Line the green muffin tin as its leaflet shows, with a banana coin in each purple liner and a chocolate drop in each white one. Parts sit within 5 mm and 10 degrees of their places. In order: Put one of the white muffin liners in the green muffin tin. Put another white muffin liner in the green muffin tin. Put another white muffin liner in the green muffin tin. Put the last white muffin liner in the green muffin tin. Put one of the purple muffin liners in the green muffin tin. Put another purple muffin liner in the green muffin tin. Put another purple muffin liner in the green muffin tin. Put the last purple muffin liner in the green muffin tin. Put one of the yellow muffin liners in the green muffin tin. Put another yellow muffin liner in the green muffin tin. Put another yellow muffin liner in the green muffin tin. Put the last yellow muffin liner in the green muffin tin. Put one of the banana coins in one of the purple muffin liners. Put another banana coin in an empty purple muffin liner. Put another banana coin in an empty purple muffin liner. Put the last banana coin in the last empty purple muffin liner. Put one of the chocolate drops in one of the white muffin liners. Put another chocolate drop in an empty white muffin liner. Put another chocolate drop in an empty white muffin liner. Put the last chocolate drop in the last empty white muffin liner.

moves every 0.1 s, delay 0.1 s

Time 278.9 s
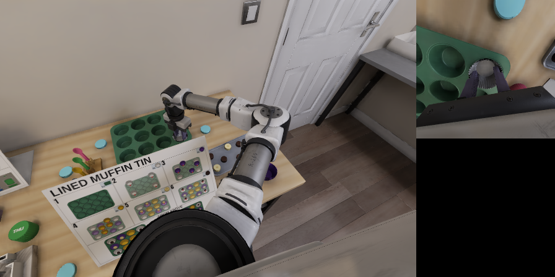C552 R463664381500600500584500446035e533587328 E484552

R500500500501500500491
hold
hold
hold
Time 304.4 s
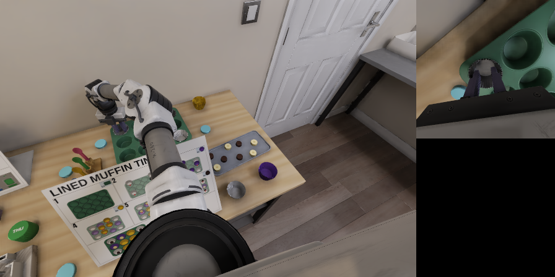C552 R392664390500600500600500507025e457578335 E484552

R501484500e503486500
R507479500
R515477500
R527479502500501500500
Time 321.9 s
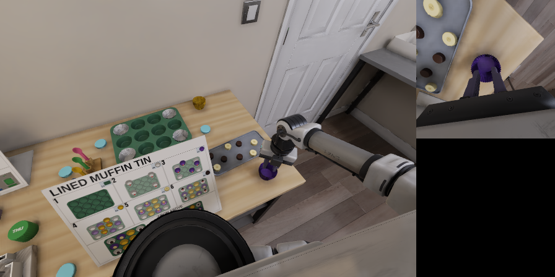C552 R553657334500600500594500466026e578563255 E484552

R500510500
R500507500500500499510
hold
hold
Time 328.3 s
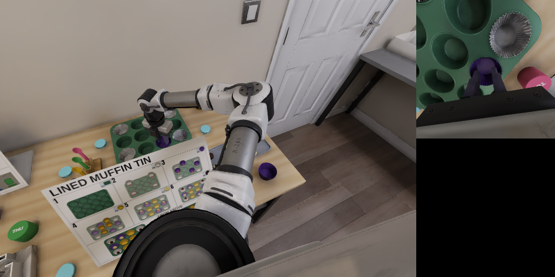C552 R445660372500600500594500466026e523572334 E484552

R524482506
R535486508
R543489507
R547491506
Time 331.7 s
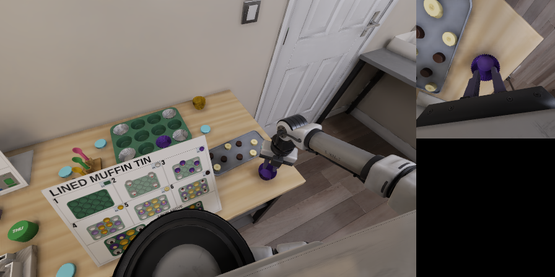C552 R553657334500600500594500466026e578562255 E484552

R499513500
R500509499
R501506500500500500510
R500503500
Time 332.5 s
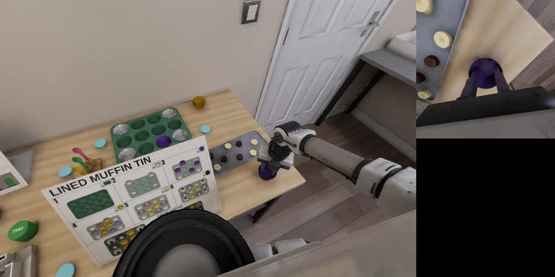C552 R553662334500600499594500466034e578565257 E484552

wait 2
R500493500
R500485500
R499478500
R497473501
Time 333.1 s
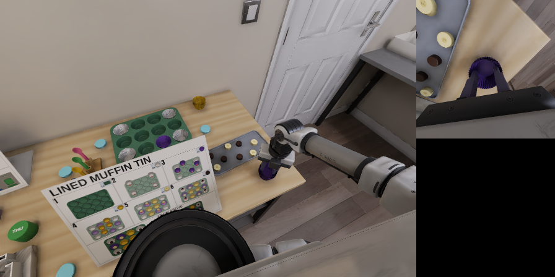C552 R553658334500600499594500466034e577561255 E484552

R490470507
R481470513
R469475519
R462481524
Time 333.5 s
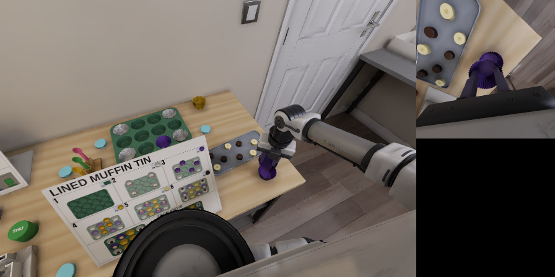C552 R547645338500600500594500466034e575555260 E484552

R458485527
R458487528
R458487527
R458487527
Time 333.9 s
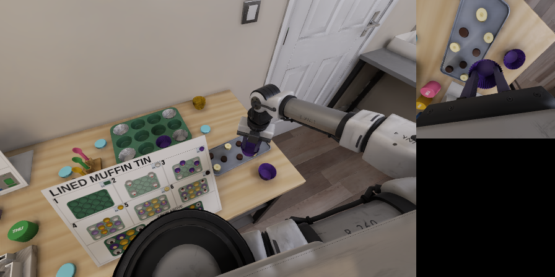C552 R529638350500600499594500466034e571553278 E484552

R457488527501500500500
R457490528
R457496528
R457503528500500500500
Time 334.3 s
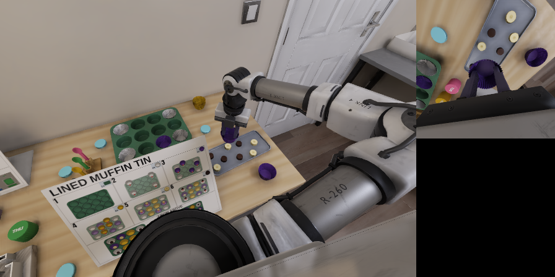C552 R511634362500600500594500466034e562552296 E484552

R457508527
R457511527
R458513527
R458514527
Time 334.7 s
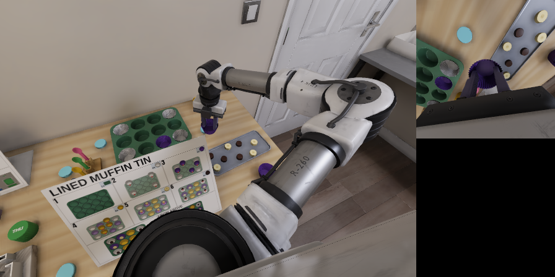C552 R492637374500600499594500466034e550557313 E484552

R458514527
R458514527
R458513527
R459514527
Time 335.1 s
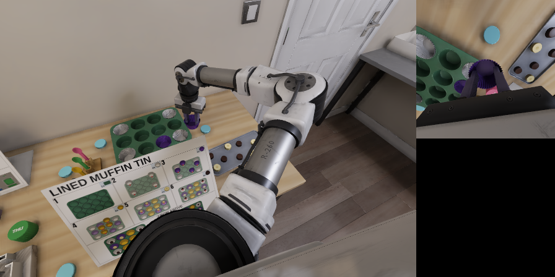C552 R473644386500600499594499466034e533564327 E484552

R462515525
R467514521
R476512516
R484509511
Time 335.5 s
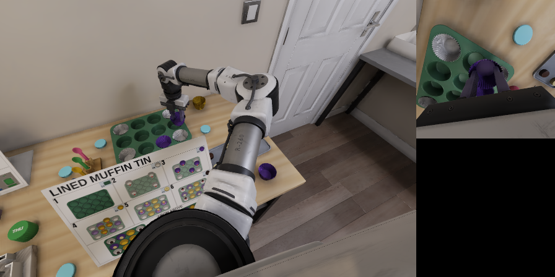C552 R458650396500600499594499466034e518570335 E484552

R490507506
R495504504
hold
R499500500
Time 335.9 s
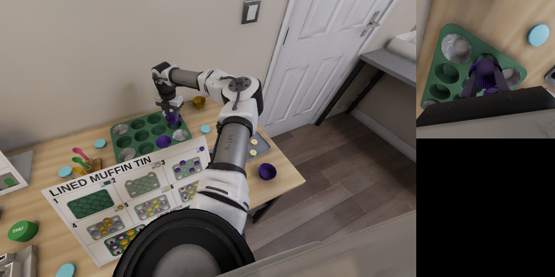C552 R454653399500600499594499466034e515572336 E484552

hold
R500500500
hold
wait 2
R500506499501500500500
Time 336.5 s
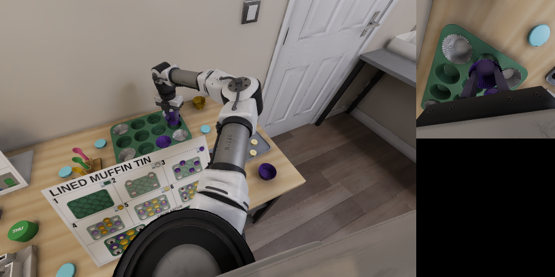C552 R454653399500600499594500466034e515572336 E484552

R501512499
R501518500
R500520500
R500517500
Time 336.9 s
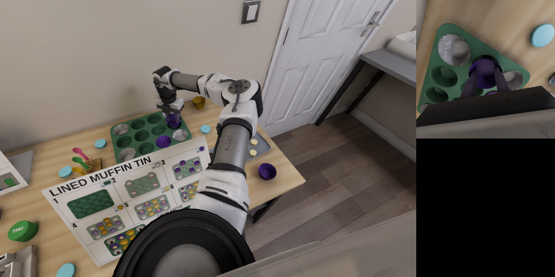C552 R454659399500600500594500466034e514576337 E484552

R500513500
R500508500
R500505500
hold
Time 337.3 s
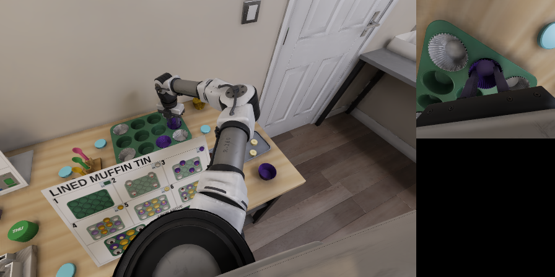C552 R454663399500600500594500466034e514578337 E484552

hold
R500500500500500500492
hold
R500501500500500500492
hold
R500500500
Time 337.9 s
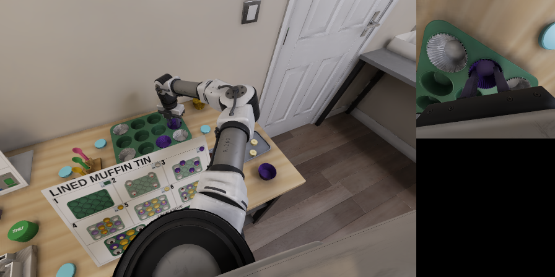C552 R454664399500600500594500466026e514578337 E484552

hold
hold
hold
R500492500
R501485499
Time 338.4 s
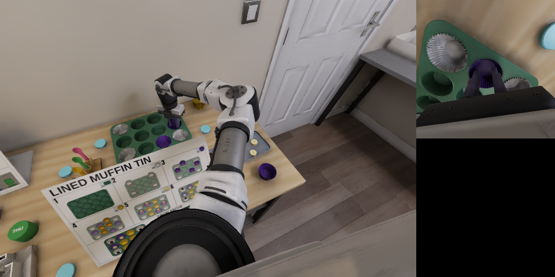C552 R454663399500600500594500466026e514577337 E484552

R506479497
R512477493
R522479486
R531483480
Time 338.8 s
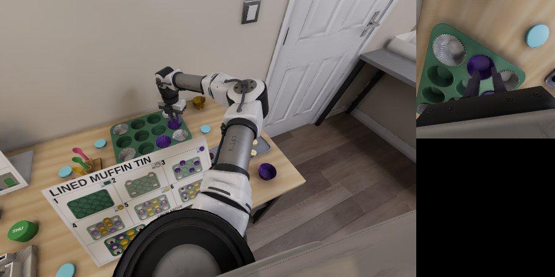C552 R460654395500600501594500466026e521571334 E484552

R538486476
R542490473
R545495471
R546499470
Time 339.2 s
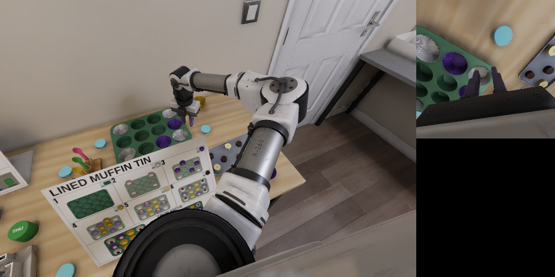C552 R477649384500600501594500466026e540565324 E484552

R545500471
R545500471
R545500471
R545500471
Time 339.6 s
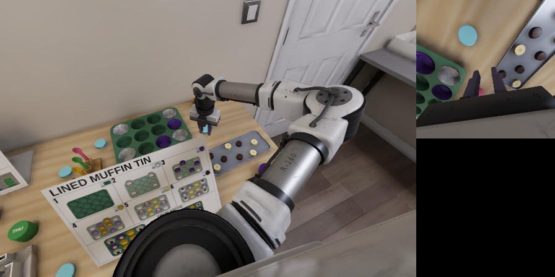C552 R497649371500600501594500466026e556561308 E484552

R545501471
R546501472
R545500472
R545500471
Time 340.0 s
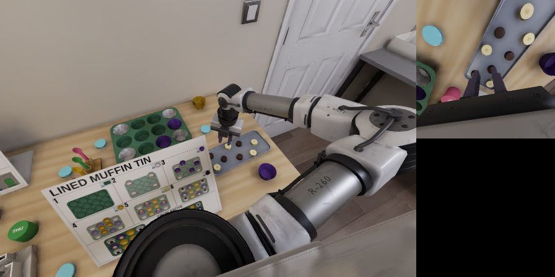C552 R517649358500600501594501466026e567558290 E484552

R545500471
R545500471
R545500472
R544501472
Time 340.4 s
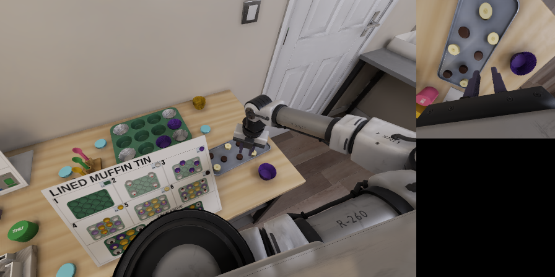C552 R534649347500600501594500466026e573556275 E484552

R540505474499500500500
R534509478
R524513485
R515514491
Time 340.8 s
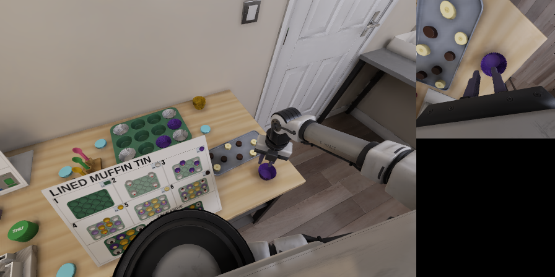C552 R551652335500600500594500466026e576557257 E484552

R508510495
R504506498
R502502499
hold
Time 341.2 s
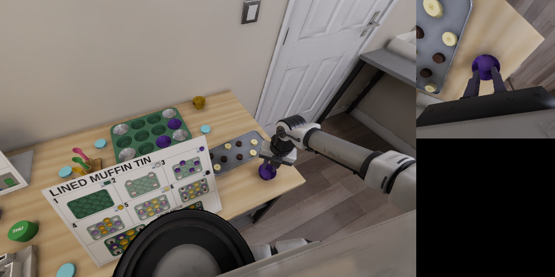C552 R553656334500600500594500466026e577558256 E484552

hold
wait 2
R500507500
R500514501
R500515501
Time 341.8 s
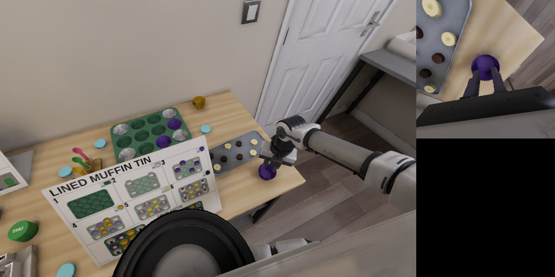C552 R553658334500600500594500466026e577560257 E484552

R500513500
R499509500
R500506500500500500510
hold
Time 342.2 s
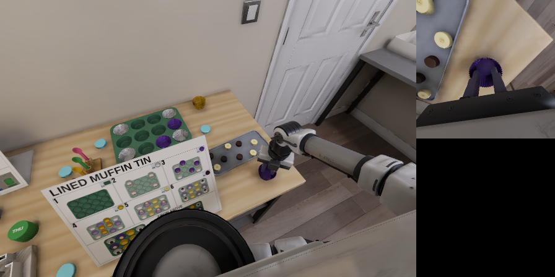C552 R553662334500600500594500466026e577563258 E484552

hold
hold
hold
hold
R500493500
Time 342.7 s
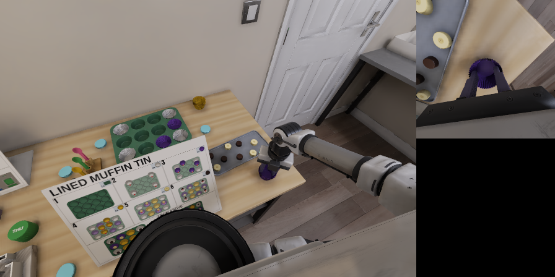C552 R553663334500600500594500466035e577563258 E484552

R499485500
R499477500
R497472501
R489469503
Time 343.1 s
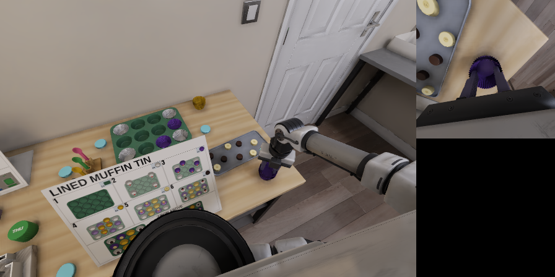C552 R553657334500600500594500466035e577559257 E484552

R480467505
R469468507
R460471509e498498515
R456474511e498503521
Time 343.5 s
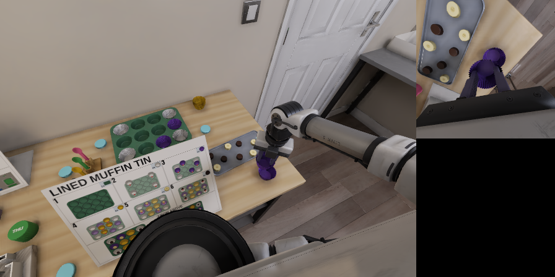C552 R545643336500600500594500466035e574551258 E484552

R455475511e494495525
R455475511e494499528
R455475511e495504529
R455476511e491499532
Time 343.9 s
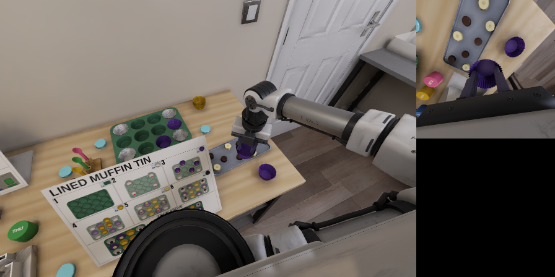C552 R525631341500600500594500466035e573550268 E484552

R454477511e487494534
R453481512e487505538
R452487512e485508541
R451497512e479503543
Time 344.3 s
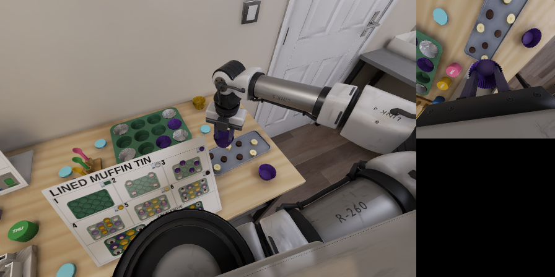C552 R503621347500600500594500466035e566551288 E484552

R450505512e474500544
R450510513
R450513513
R451514512
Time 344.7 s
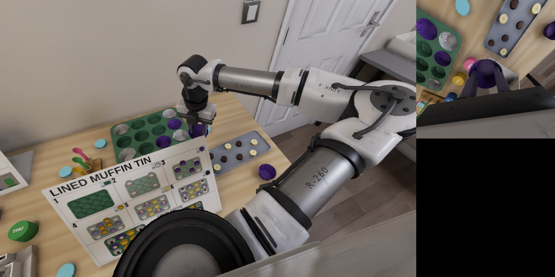C552 R481623353500600500594500466035e554552307 E484552

R451514511
R451514512
R451514513
R451514512
